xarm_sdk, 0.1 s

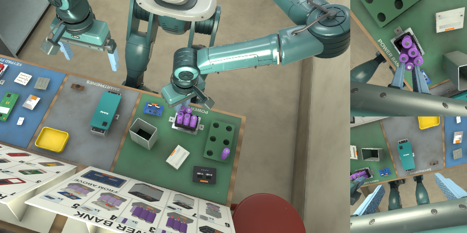R 406 -94 252, 0 0 -100, 0 -100 0, 110. L 379 137 78, 0 0 -100, 71 -71 0, 17. Base. Camera 774 196 815, -44 -8 -90, -26 97 4
right.set_servo_cartesian([405.8, -94.3, 251.8, 180.0, 0.0, 0.0])
right.set_gripper_position(850)
left.set_servo_cartesian([379.5, 137.2, 78.1, 179.9, 0.0, 45.0])
left.set_gripper_position(132)
base.move(0.0, 0.0, 0.0)

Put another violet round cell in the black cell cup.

left.set_servo_cartesian([379.5, 137.2, 75.1, 179.9, 0.0, 45.0])
left.set_gripper_position(74)
base.move(-0.2, 0.2, 0.0)
